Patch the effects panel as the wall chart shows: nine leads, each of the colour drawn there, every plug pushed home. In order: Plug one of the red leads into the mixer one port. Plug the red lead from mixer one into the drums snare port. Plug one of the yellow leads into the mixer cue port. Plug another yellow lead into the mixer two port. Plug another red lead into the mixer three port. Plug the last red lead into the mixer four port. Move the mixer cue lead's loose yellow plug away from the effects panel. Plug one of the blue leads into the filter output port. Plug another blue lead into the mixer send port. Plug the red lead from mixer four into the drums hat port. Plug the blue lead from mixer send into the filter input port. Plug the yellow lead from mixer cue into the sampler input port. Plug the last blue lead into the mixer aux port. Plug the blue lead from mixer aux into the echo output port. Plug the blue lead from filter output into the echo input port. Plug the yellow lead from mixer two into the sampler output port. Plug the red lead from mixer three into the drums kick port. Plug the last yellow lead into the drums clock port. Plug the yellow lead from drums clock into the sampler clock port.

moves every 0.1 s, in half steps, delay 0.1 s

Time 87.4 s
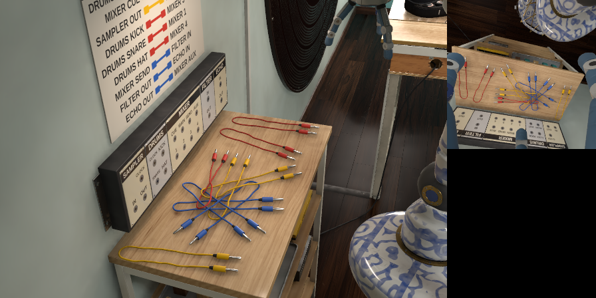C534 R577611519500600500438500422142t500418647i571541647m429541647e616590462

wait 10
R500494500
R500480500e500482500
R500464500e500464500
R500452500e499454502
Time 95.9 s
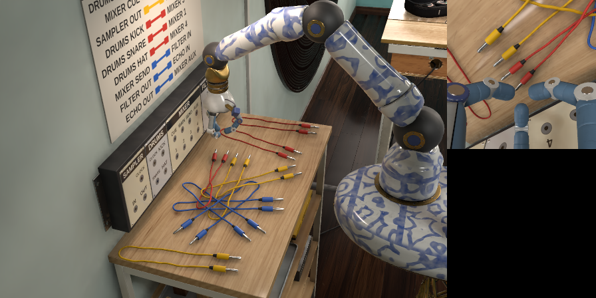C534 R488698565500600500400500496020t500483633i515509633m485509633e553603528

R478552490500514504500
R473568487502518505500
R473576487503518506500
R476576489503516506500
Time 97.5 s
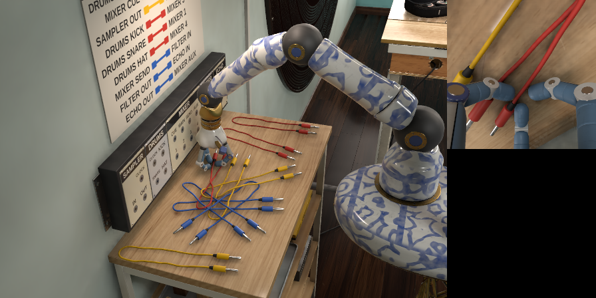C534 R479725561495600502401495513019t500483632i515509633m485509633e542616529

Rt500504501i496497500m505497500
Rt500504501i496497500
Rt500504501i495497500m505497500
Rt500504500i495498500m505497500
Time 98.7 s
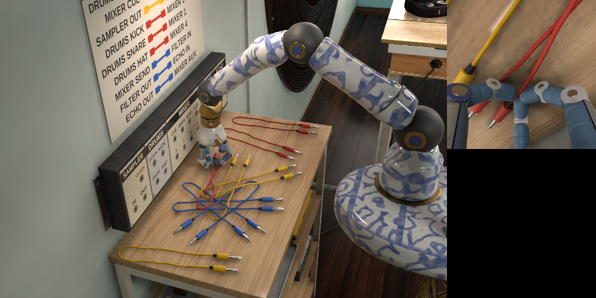C534 R479722561495600502401495512002t500485634i506503634m495503635e542615528

R500472500t500509495i490495492m510495491
R500486500t500509495i488494491m512494490
R500494500
Rt500506496i490495493m510495492
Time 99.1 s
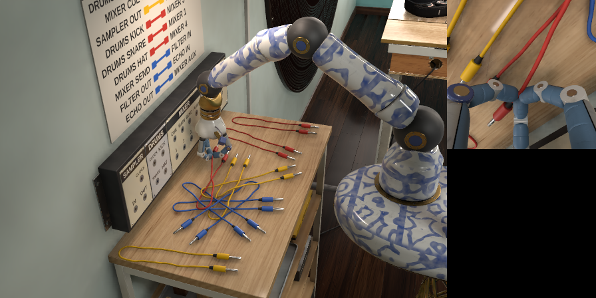C534 R479716561495600502401495512000t500488633i505502633m495502634e544612528

Rt500504497i493497495m508497494
R501500498t500503498i494497496m507497495
R508496493500496500500
R520490486501490498500
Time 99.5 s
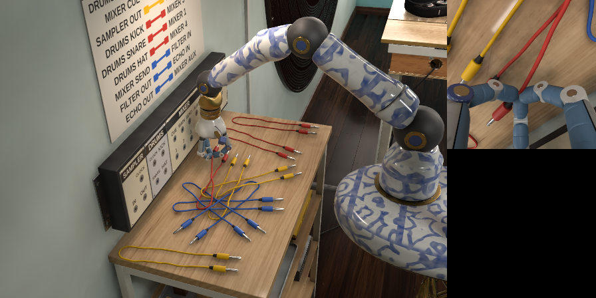C534 R480716561495600502401495512000t500487633i505502633m495502634e544612528

R533480470504472498500
R543472453505454498500
R544464435506436497500
R536458424508422498500t500505497i492496495m508496494
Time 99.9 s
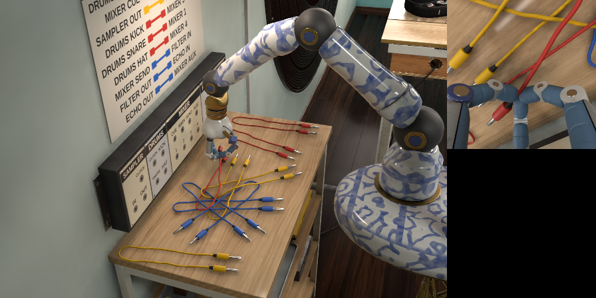C534 R486713556495600504400495494000t500487633i505502634m495502634e549604525

R523456419510414499500i491496494m509496493
R512456415510414499500t500506496i490495493m510495492
R497460416511414501500t500507496i490495492m511495492
R483468421510416503500t500507495i489495491m512494490
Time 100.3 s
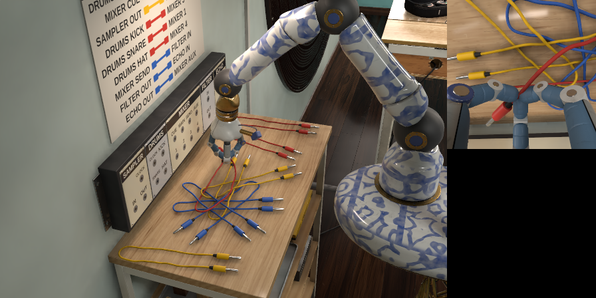C534 R491704539492599507421498439000t500487633i505502633m495502634e559593518

R464486450507426504500
R451502481505440503500m512495491
R457508503503460502500
R473506508501478503500i489495492
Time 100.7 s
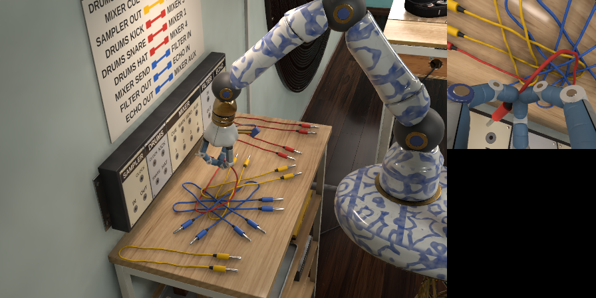C534 R485700529485599508463502407000t500488632i505502633m495501634e560592517

Rt500506496i490496493m510496492
Rt500504498i493497496m508497495
R500500500500500500500t500503498i494498496m507498495
hold
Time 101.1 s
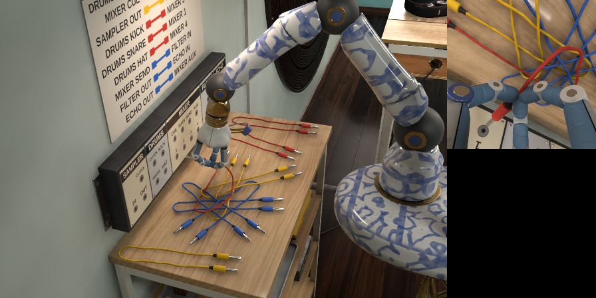C534 R481701529484598506472502404000t500488633i505502633m495501634e558594519

hold
Rm507497495
hold
hold
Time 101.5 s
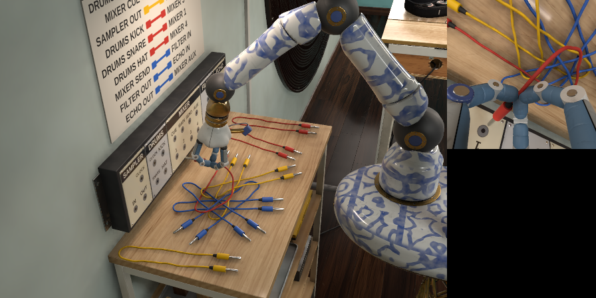C534 R481701529484598506472502404000t500487633i505502633m495502634e558594519

hold
hold
R495500502
R486500504500502500500
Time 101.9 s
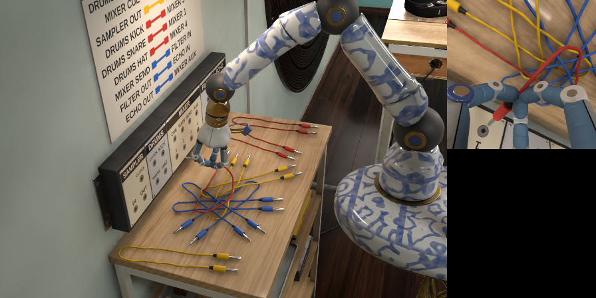C534 R481701529484598506472502404000t500487633i505502633m495502634e558594519

R478502506
R473502508499502502500
R474500508
R480500507
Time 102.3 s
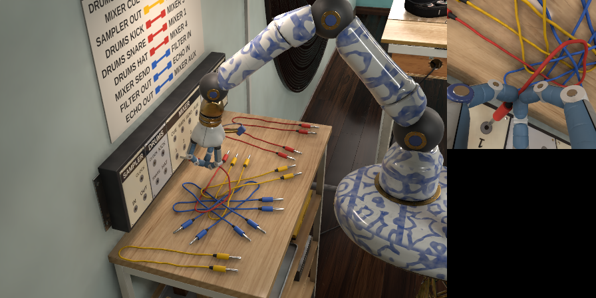C534 R476702531484598506471501404000t500487633i505502633m495502634e556597519

R482498508502500504500
R482500508505498507500
R480500507506496510500
R480500507505494512500
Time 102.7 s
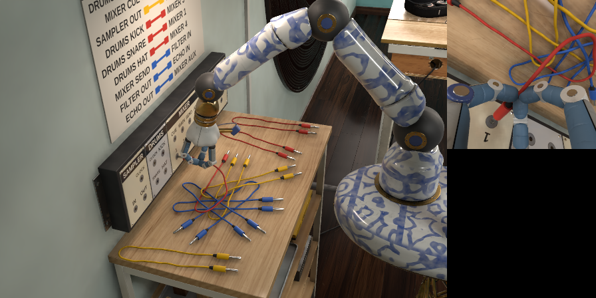C534 R472702532481598508472502404000t500487633i506502633m495502634e554598520

R476500509504496509500t500504498
R474500513t500505497i492496495m508496494
R475500511i491496494m509496493
R472498512501500503500t500506497i490495493m510495493
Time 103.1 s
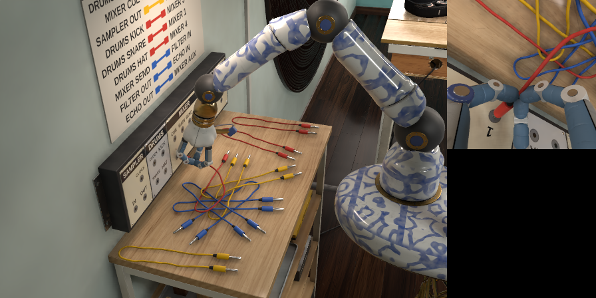C534 R469702534476597509474503404000t500488632i506502633m495502634e553599520

R475500511t500506496i489495492m511495492
R481500510t500507496i488494492m511494491
hold
Ri488495492
